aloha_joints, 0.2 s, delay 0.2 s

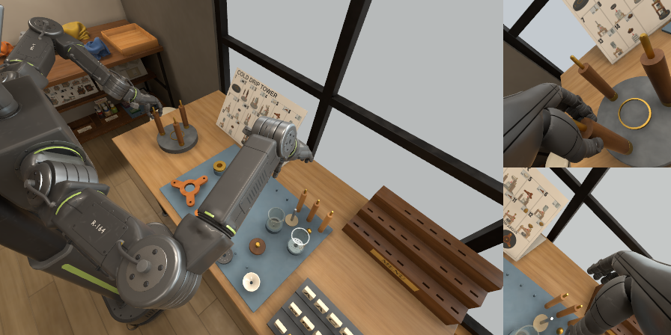R joints 129 80 -116 98 -93 66 -162, 519 -442 334, 0 0 -100, 100 0 0, 81, tips 13 -10 103, 18 89 104, 3 90 105, -11 90 102, -24 88 86. L joints 107 62 -129 139 37 -69 98, 420 213 150, -1 0 -100, -99 -11 1, 19, tips 13 -24 104, 20 -55 106, 5 -56 105, -8 -34 54, -18 -33 49. Torso joints 751. Base. Camera 169 -658 820, 44 44 -78, 74 -67 3
[1.862, 1.088, -2.247, 2.426, 0.648, -1.201, 1.711, 0.24, 0.013, -0.024, 0.104, 0.020, -0.055, 0.106, 0.005, -0.056, 0.105, -0.008, -0.034, 0.054, -0.018, -0.033, 0.049, 2.259, 1.400, -2.033, 1.704, -1.623, 1.154, -2.827, 1.00, 0.013, -0.010, 0.103, 0.018, 0.089, 0.104, 0.003, 0.090, 0.105, -0.011, 0.090, 0.102, -0.024, 0.088, 0.086, 0.751, 0.000, 0.000, 0.000]

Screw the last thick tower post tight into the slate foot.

[1.847, 1.298, -2.188, 2.271, 1.135, -0.655, 0.424, 0.04, 0.014, -0.042, 0.098, 0.018, -0.042, 0.102, 0.005, -0.046, 0.102, -0.008, -0.034, 0.051, -0.017, -0.033, 0.046, 2.261, 1.398, -2.031, 1.702, -1.622, 1.157, -2.828, 1.00, 0.013, -0.010, 0.103, 0.018, 0.089, 0.104, 0.003, 0.090, 0.105, -0.011, 0.090, 0.102, -0.024, 0.088, 0.086, 0.750, 0.000, 0.000, 0.000]
